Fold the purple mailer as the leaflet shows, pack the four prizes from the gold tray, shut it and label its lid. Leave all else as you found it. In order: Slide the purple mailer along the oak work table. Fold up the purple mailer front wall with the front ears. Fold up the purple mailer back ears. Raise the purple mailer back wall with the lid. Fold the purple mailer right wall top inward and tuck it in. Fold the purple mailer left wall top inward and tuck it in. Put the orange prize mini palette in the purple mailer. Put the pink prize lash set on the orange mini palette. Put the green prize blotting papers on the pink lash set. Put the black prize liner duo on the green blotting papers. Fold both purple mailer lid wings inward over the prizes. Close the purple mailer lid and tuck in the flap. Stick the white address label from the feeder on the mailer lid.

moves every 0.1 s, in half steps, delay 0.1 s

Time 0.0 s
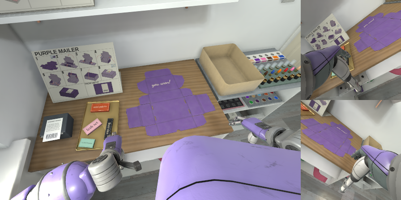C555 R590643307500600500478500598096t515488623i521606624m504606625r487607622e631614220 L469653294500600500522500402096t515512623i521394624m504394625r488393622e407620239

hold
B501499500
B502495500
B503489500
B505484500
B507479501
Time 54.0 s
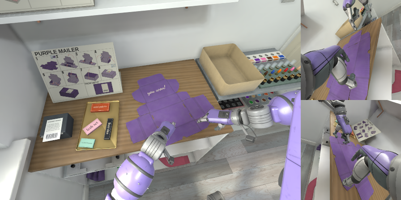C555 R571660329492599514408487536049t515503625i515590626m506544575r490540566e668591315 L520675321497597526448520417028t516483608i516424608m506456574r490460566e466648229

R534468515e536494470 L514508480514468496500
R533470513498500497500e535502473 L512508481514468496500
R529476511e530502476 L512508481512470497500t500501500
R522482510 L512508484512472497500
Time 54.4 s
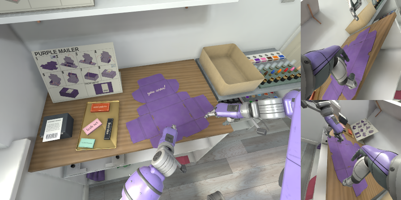C555 R578654332494599513407489536050t515502625i515590626m506544575r490540566e676591309 L523677317492594534469530410029t516483607i516423607m506456575r490460566e469655224

R513490506 L506504490509480499500
hold
hold
hold
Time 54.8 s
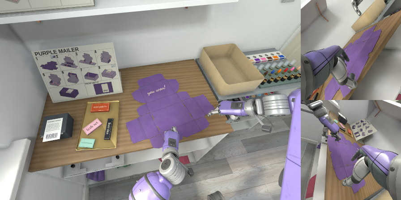C555 R579653333494599513407490536050t515502625i515590626m506544575r490540566e677591307 L523677316490592537477534409029t516484607i516423607m506456575r490460566e472658223

hold
R501500502
R507498508502504499500
R515496514502506499500
R524494521502508499500e513500486
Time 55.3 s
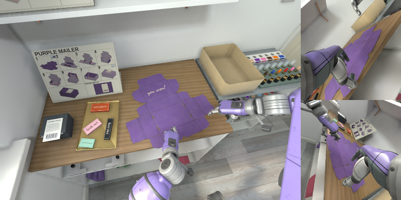C555 R581652334495599513408490538050t515502625i515590626m506544575r490540566e678591307 L523677316490592537477534409029t516484607i516423607m506456575r490460566e471658223

R530492529502510499500e517498481
R538490533503514498500e522504478
R544492537503516498500e525512476 Le497494502
R551492540503516501500e528514472
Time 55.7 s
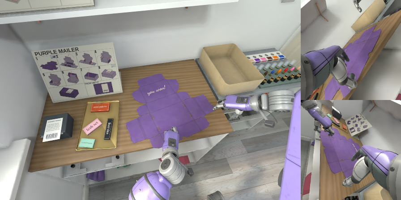C555 R589650341497599516412490547050t515502625i515590626m506544575r490540566e683593302 L523677316490592537477534409029t516484607i516423607m506456575r490460566e471658223

R556492541501518502500e531522470
R557492538501518502500e531526470
R558496536499518503500e528532472
R559500533498518504500e526540473
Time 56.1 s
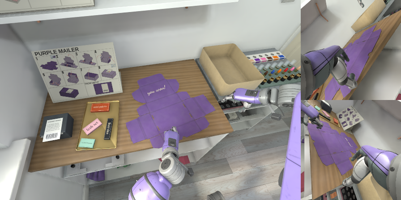C555 R601649350497599516419488558050t515502625i515590626m506544575r490540566e690599295 L523677316490592537477534409029t516484607i516423607m506456575r490460566e471657223

R552504530494516506500e524544477
R544510523493512508500e520548479
R534516519493508508500e516554484
R522518517492504509500
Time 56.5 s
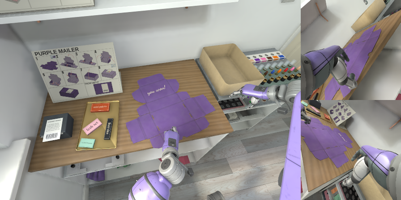C555 R611651355492599512426486566050t515502625i515590626m506544575r490540566e694610291 L523677316490592537477534409029t516484607i516423607m506456575r490460566e471657223

R507522512490500511500e499560503 Le501500502
R493524508490496511500e493572511
R476522507490490511500e484568521
R463520503490486511500e474554531
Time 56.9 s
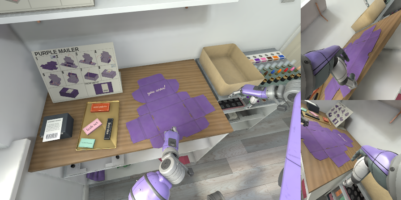C555 R610655357485599505426485565050t515502625i515590626m506544575r490540566e694620292 L523677316490592537477534409029t516484607i516423607m506456575r490460566e471657223

R449518500491482508500e468548537
R438512497494478506500e461544544
R431506494496474505500e457534546
R425502490497470502500e451522551
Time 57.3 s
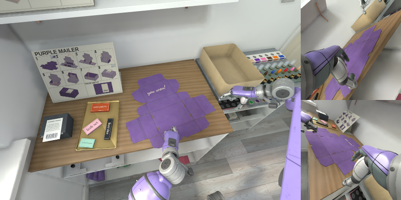C555 R596659356479598495416484552050t515502625i515590626m506544575r490540566e684633302 L523677316489592537477534409029t516484607i516423607m506456575r490460566e471657223

R425496490500470500500e448510554
R426492488502468499500e447502552
R428490484502468496500e446492550
R433486484506470494500e446488546
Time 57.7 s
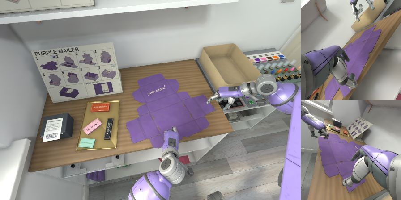C555 R580658353482598491406486531050t515502625i515590626m506544575r490540566e673634314 L523677316489592537477534409029t516484607i516423607m506456575r490460566e471657223

R440486484507472492500e448480542
R449486484507474492500e452474537
R455486487508476491500e456472532
R462486487508478491500e462470527
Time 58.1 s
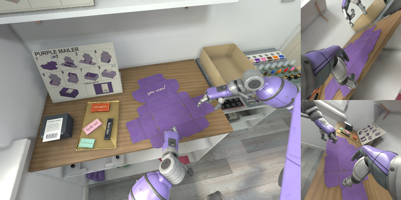C555 R569655350491599494401491511050t515502625i515590626m506544575r490540566e662629322 L523677316490592537477534409029t516484607i516423607m506456575r490460566e471657223

R468486489508480491500e466470522
R473488490507484492500e469474518
R480492493505488493500e473480513
R485492495506490494500e478484510
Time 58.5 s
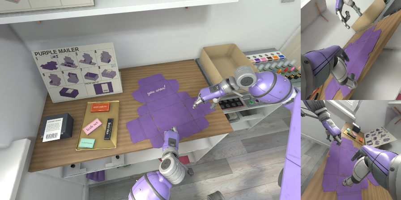C555 R563652348498600498400498498050t515502625i515590626m506544575r490540566e655623326 L523677316490592537477534409029t516484607i516423607m506456575r490460566e471657223

R491494496504494495500e490484506
R495498499
R497498499502498499500
R500500500
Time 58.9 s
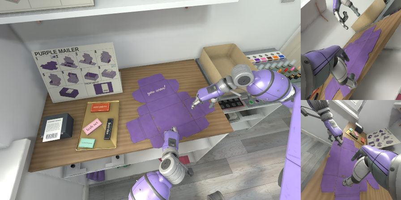C555 R562652347500600500400500495050t515502625i515590626m506544575r490540566e653621327 L523677316490592537477534409029t516484607i516423607m506456575r490460566e471657223

R500500500500500500500
hold
R498502501
R484516512500492500500 L500508500
R465534527500482500500 L500514500
R455546533500478500500 L500512500
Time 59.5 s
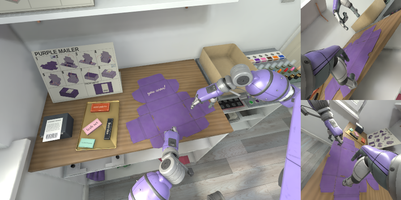C555 R560654349500600500400500490050t515502625i515590626m506544575r490540566e648623329 L523678316490592537477534409029t516484607i516423607m506456575r490460566e471658223

R455546533500480500500
R455546533500480500500
R456544535501480502500
R456546532501480502500
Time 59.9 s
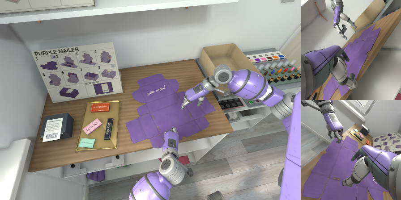C555 R550664356500600499403500475050t515502625i515590626m506544575r490540566e634628331 L523679316490592537477534409029t516484607i516423607m506456575r490460566e471658222

R458548531500480500500
R468552525500484500500
R478558518502490499500
R489556509e476514495
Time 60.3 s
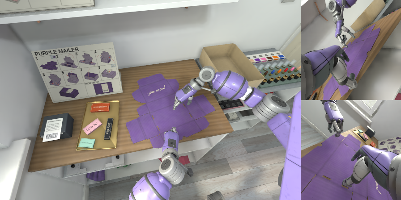C555 R542675362500600499408499462050t515502625i515590626m506544575r490540566e619632330 L523679316490592537477534409029t516484607i516423607m506456575r490460566e471658222

R497542502
R501522502501500502500
hold
hold
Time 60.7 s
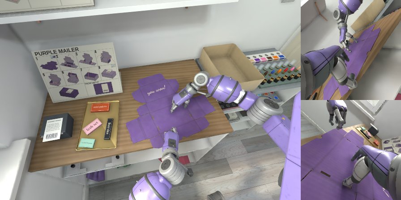C555 R541682363499600499408499461050t515502625i515590626m506544575r490540566e618633330 L524679316490592537477534409029t516484607i516423607m506456575r490460566e471658222

Rt500507500i500494500m500500498r500500499
R502506499t500515500i501486500m500500497r500500497 L501502502
R500514500t500519500i501482500m500500497 L502514499505500501500
R501522502t501512500i501490500m500500497r500500497 L502530496512500505500
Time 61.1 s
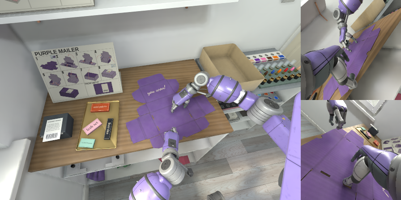C555 R541682363499600500408499461039t515508625i515582626m506544572r490540563e618633330 L524680316489592538477535409029t516484607i516423607m506456575r490460566e472659222

R503526501t500505500i500498500m500500497r500500497 L501536497513500506500
Rt500501500i500502500m500500497 L499534503510500506500
Rt500499500i500504500m500500497r500500497 L498524508506500503500
Rt500498500i500506500m500500497r500501498 L497512511
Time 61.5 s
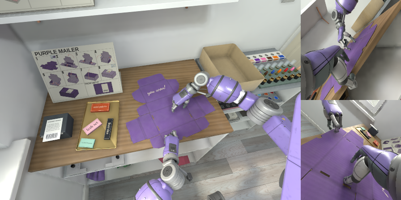C555 R540682363499600500408499461037t515510625i515581626m506544568r490540560e618633330 L524687316486588545475541412029t516484607i516423607m506456575r490460566e474663217

Rt500496500m500500499r500501499 L495504512
Ri500507500m500500501r500501501 L495500512
Rt500495500m500500503r500500503 L496494509
Ri500508500m500500503 L498490504
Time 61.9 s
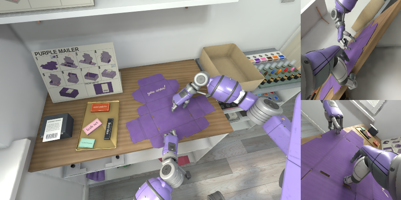C555 R540682363499600500408499461037t516510624i515581626m506544568r490541560e618633330 L523687317486588545475541412029t516484607i516423607m506456575r490460566e475663217

Rm500500503r500500503 L499488503
R503526498t499494500r500500502 L498486504
Rm500500502 L498486508499500498500
Ri500508500r500499501 L498488513496500498500
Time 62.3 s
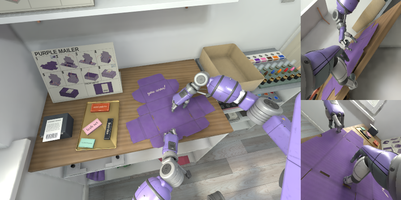C555 R540682363499600500408499461038t515509624i515581626m506544571r490541563e618633330 L523684318486588545476541412030t516485607i516423607m506456575r490460566e474662219

L501488518493502500500t499499499
Rr500500501 L506486522492504498500
Ri500507500m500500501 L518484527489506497500
L528480528486508496500
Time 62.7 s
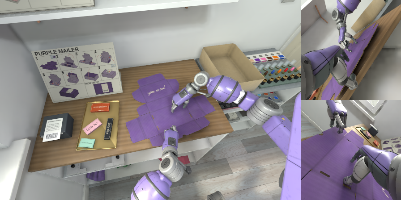C555 R540682363499600500408499461039t515509624i515583626m506544572r490541564e618633330 L524682321489591540474536410031t516485607i516423607m506456575r490460566e474661225

L535476533487508498500t499498498
L538474533489506497500e515494570
L534476531489504497500t499497498e514490564
L526478529490504499500
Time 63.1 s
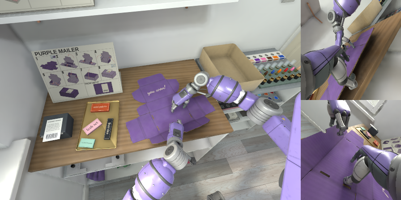C555 R540682363499600500408499461039t515509624i515583626m506544573r490541564e618633330 L532677327492594533471529409029t516484607i516423607m506456575r490460566e476660239

L516488519495504499500
L506494510497502499500
hold
Lt499500499
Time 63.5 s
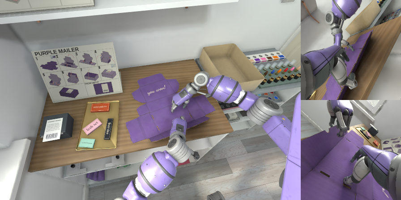C555 R540682363499600500408499461039t515509624i515583626m506544573r490541564e618633330 L534676329493595531469527409028t516483606i516423607m506456575r490460566e478659243

hold
L499490514499496498500
L496482525498494497500
L493478532498492497500
L491478533498488497500t499500499
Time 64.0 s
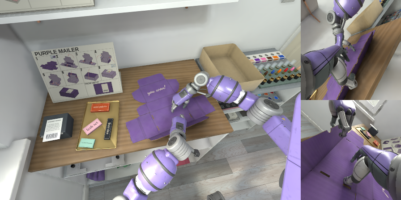C555 R540682363499600500408499461039t515509624i515583626m506544573r490541564e618633330 L533674331493595530472527408029t516483607i516423607m506456575r490460566e478659245

L486480536498484497500
L482486536497482495500
L478492541501474495500
L474502543506468494500t498500499
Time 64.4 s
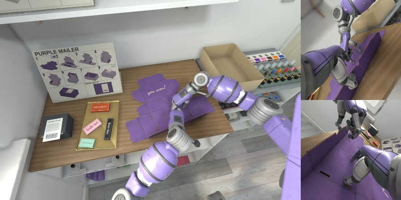C555 R540682363499600500408499461039t515509624i515584626m506544573r490541564e618633330 L530670338493596528485526405029t516484607i516423607m506456575r490460566e482658252

L474512543503466494500
L473520541499466494500
L474528538494472494500
L477534536491480492500
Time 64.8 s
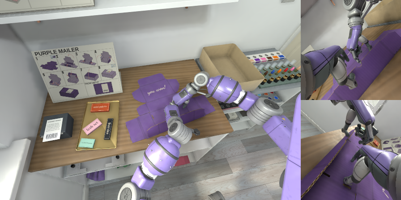C555 R540682363499600500408499461040t515510624i515585626m506544573r490541564e618633330 L525672347491596527510528404029t516483607i516423607m506456575r490460566e488661257

L480536530489486493500t499501500
L485536522489490493500
L488540519488494495500t499501500e505498509
L489546518489498497500
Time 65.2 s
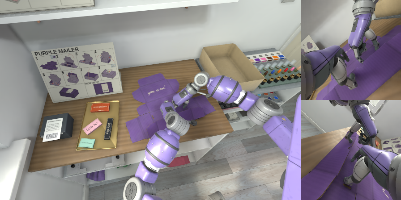C555 R540682363499600500408499461041t514510624i515587626m506544573r490541564e618633330 L522676351494598520520520404030t516484607i516423607m506456575r490460566e490661260

L490544515493500500500
L489546513495500499500
hold
Lt500499500
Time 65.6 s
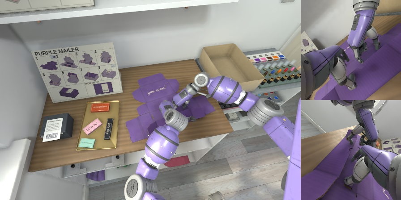C555 R541682362499600501408500461041t512509624i514588626m506544573r490541564e618634330 L522677352497599513522513403031t515485607i516423607m506456575r490460566e491659263

hold
hold
R503522505 L495520503507506508500t499504506i499495507
R503518505 L500496493513512511500t499510514i499489516
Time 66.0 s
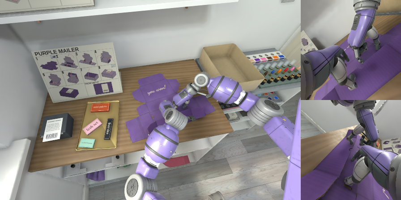C555 R540682362499600500408500461042t513509624i515588626m506544573r490541564e618634330 L522677351495599513520514403031t516485607i516421609m506456575r490460566e491659262

L506478478515516510500t498513517i499488516
L510470462511520510500t494511514
L512470456507526508500t497502505
L509478456500532507500t499497501
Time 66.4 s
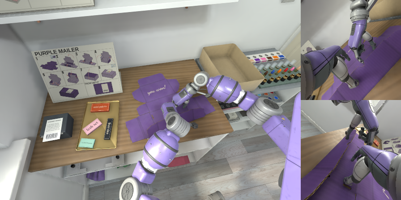C555 R540682363500600500408500460042t514509624i516588626m506544573r490541564e618633330 L524670345491597522506522403049t513497625i515409625m506456575r490460566e485658257

L503490457494536506500t501496499
L494500462491538505500t501499499
L486506464492538502500t502501499e460476459
L479508464494536501500t502502499
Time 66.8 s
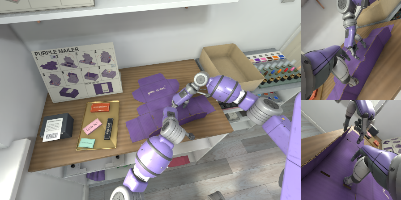C555 R540682363500600500408500460042t514509624i515588626m506544573r490541564e618633330 L523669336492598519479517404046t515494624i515409625m506456575r490460566e478654250

L465508460496532500500t501502500
L457510458500528500500t499502501
L453512458503526498500
L455512462503524498500
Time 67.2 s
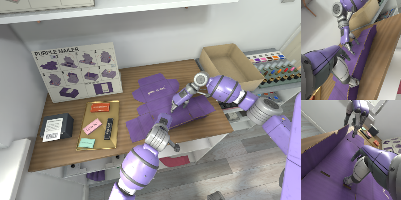C555 R540682363500600500408500460042t514509624i515588626m506544573r490541564e618633330 L514671327496598520459517411049t515497624i515409625m506456575r490460566e469650235

L471506478502516499500
hold
L499502503499500498500
hold
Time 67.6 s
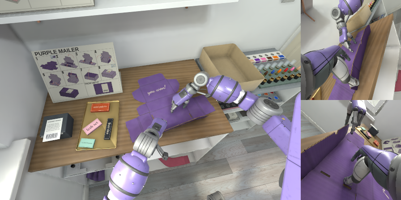C555 R540682363500600500408500461042t514509624i515588626m506544573r490541564e618633330 L511671324499598522453518414049t515497625i515409625m506456575r490460566e467648230

L498502504500500500500
L489500518505506504500
L482496536510510506500
L483494550505512504500
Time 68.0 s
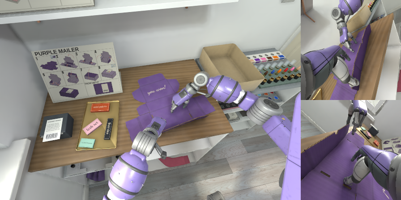C555 R540682363500600500408500461042t514509624i515588626m506544573r490541564e618633330 L509671328498597525449521416049t515497625i515409625m506456575r490460566e467649231

L492492553499514503500
L510492550500520504500
L527492542502526508500
L539494531506530510500
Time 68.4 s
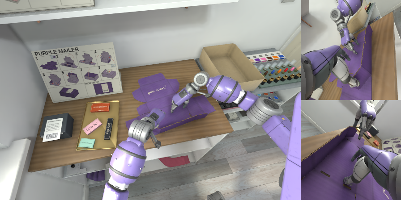C555 R540682363500600500408500461042t514509624i515588626m506544573r490541564e618633330 L510669338498597526437519425051t515499624i515409625m506456575r490460566e471648243

L544494520509530511500t499497500
L543496507509530511500
L543500498507532512500t499496499
L543502494504532511500t500496500
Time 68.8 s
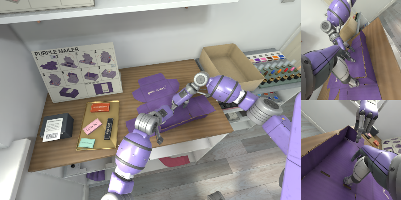C555 R540682363500600500408500461042t514509624i515588626m506544573r490541564e618633330 L519668340496594533420516443050t514498624i515409625m506456575r490460566e473648248

L547504489502532511500
L546508483498528508500t501497500
L546512476497524506500t501497500
L541516471498516504500
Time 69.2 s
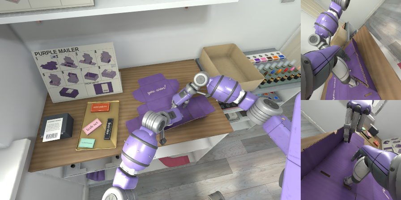C555 R540682363500600500408500461042t514509624i515588626m506544573r490541564e618633330 L529669336497594533408511461048t514496624i515409625m506456575r490460566e475649252

L536518470498510504500
L519512482
L504502495499498498500
L475482512500488496500t502499501e487484494
